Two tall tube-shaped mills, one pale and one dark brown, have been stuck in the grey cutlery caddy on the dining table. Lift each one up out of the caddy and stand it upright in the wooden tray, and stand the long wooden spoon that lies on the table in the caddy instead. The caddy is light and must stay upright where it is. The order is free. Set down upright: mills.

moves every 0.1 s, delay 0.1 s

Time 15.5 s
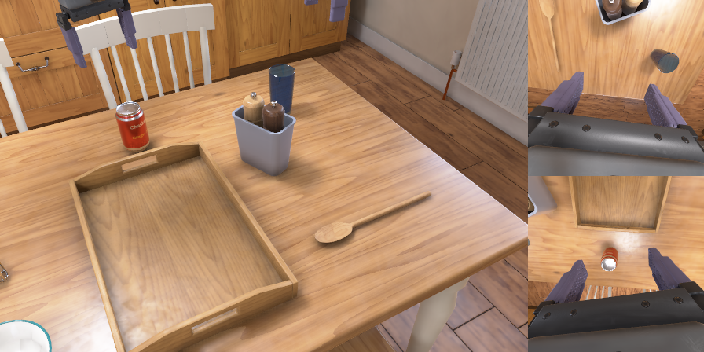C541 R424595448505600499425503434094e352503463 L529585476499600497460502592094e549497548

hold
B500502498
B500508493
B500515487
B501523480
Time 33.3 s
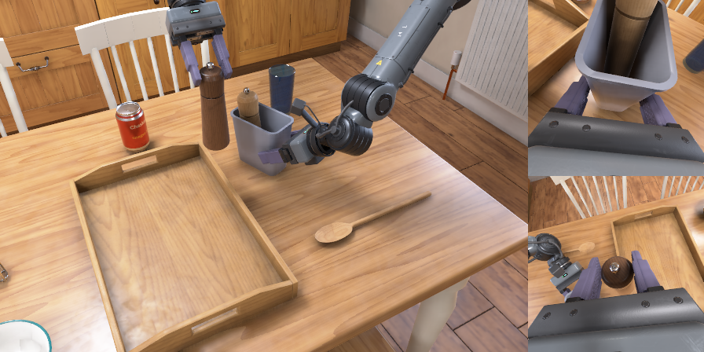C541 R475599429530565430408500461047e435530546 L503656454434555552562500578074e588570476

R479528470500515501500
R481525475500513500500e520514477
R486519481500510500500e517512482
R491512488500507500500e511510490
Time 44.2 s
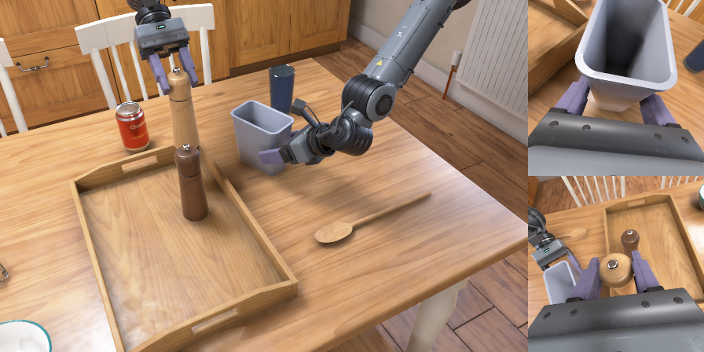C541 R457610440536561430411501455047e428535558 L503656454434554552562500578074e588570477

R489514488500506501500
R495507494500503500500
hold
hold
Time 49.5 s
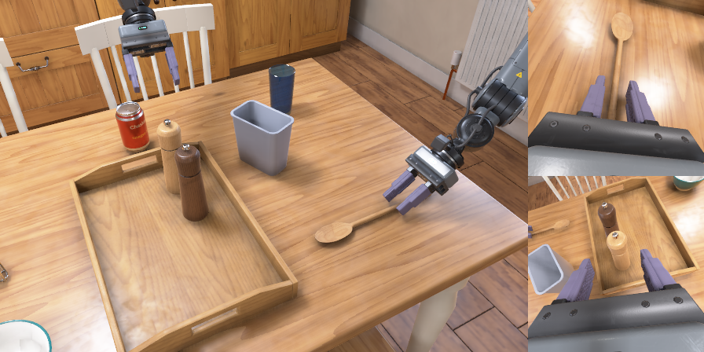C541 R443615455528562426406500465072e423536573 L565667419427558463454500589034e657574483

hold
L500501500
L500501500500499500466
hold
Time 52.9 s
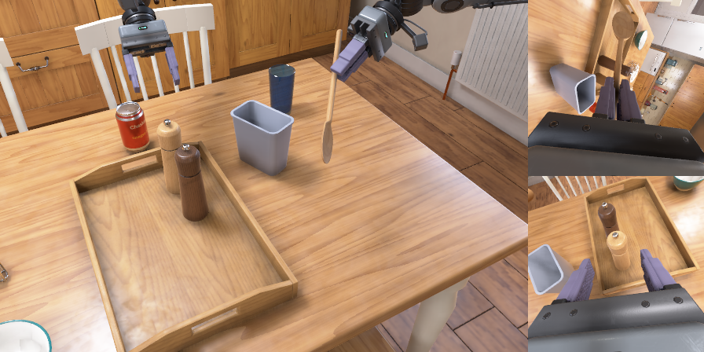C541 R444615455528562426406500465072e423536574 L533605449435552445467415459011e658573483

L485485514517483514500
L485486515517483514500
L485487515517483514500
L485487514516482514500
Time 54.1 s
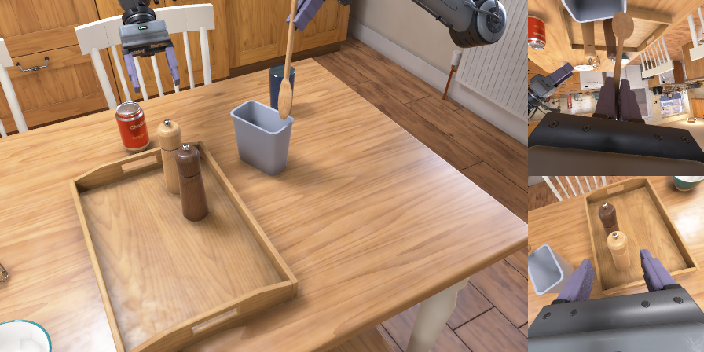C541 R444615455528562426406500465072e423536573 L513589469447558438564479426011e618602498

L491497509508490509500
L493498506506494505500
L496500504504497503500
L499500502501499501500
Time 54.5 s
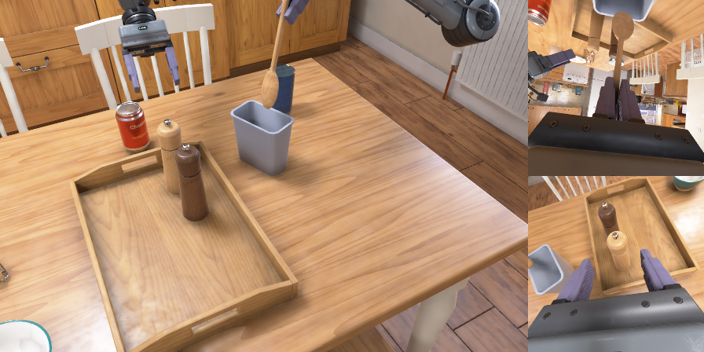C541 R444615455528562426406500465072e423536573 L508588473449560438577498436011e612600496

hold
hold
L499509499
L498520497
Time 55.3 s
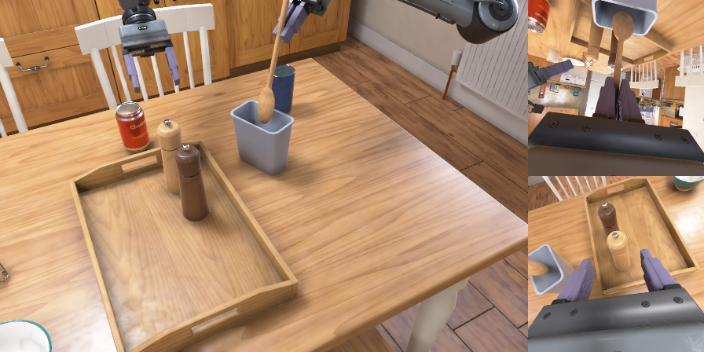C541 R444615455528562426406500465072e423536574 L506600472450559437578500437011e618591485

L497541496
L497538496e492472481
L498530497
L498521498
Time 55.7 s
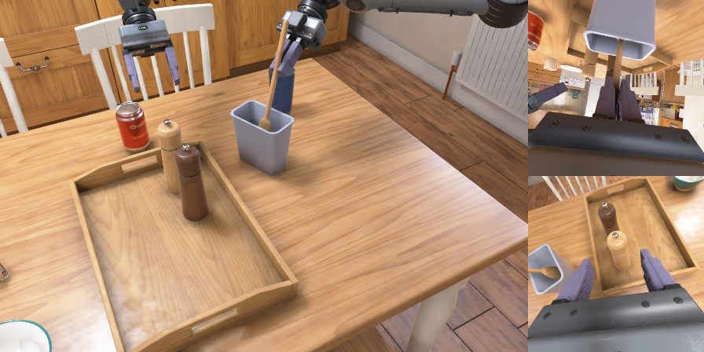C541 R444615455528562426406500465072e423536574 L505618470449559437578500437011e617576473

L499516499
L499512499500500500523
L499506499
hold
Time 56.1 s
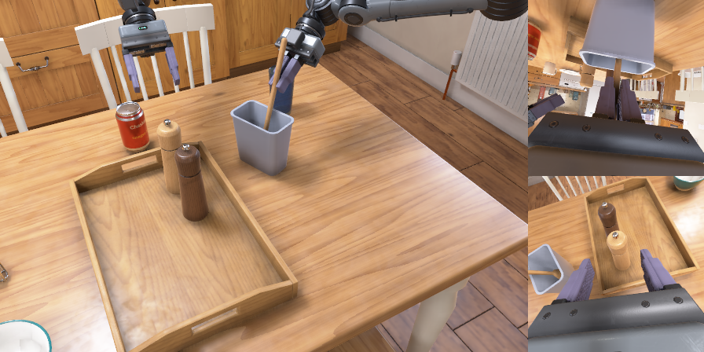C541 R444615455528562426406500465072e423536574 L504626469449560438578500437011e615572471

hold
hold
hold
hold
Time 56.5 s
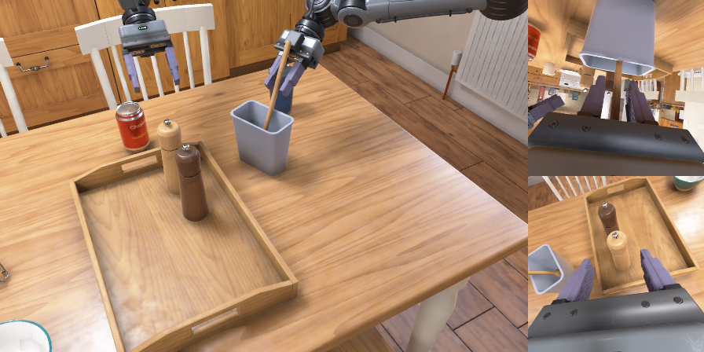C541 R444615455528562426406500465072e423536574 L504626469449560438578500437034e614572471

hold
L507498507500500500506
L513495516500500500516
L520490523
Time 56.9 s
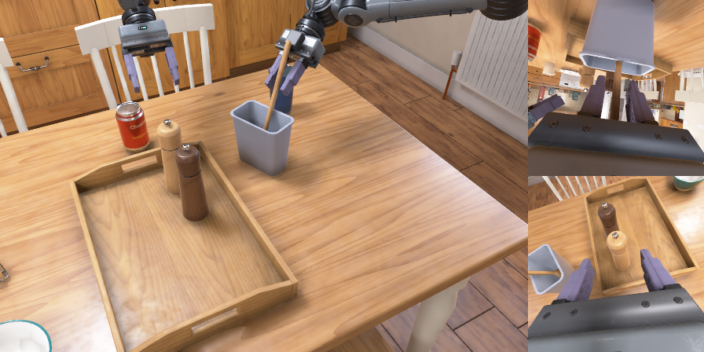C541 R443615455528562426406500465072e423536574 L505626470449560438577500437034e615572471

L524484528500500500521
L524480528
L521479526500500500504
L516482520
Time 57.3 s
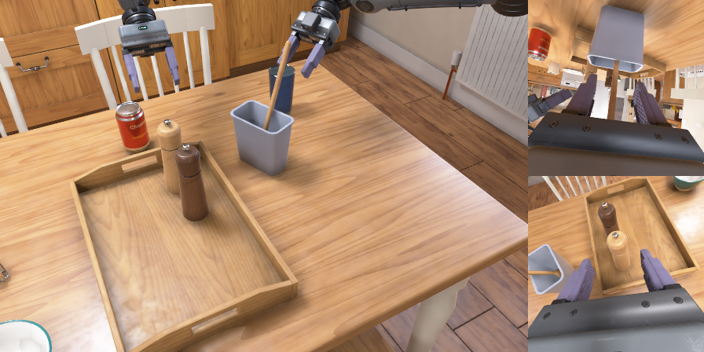C541 R444615455528562426406500465072e423536574 L515619482449560438577500437057e619570470

L511488513
L505494506
hold
hold
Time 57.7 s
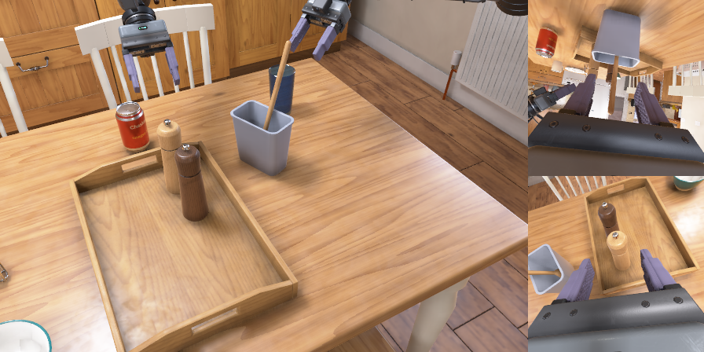C541 R444615455528562426406500465072e423536574 L520614488449560438577500437060e621570470

hold
hold
hold
hold
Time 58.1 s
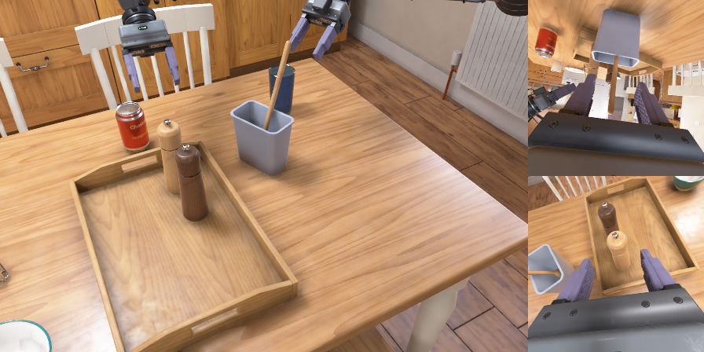C541 R444615455528562426406500465072e423536574 L520614488449560438577500437060e621570470

hold
hold
hold
hold
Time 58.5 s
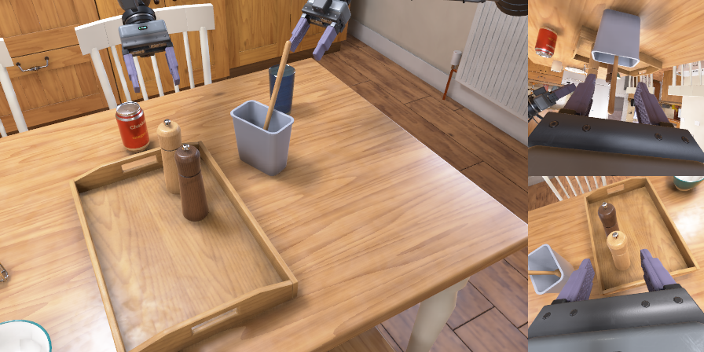C541 R444615455528562426406500465072e423536574 L520614488449560438577500437060e621570470

done
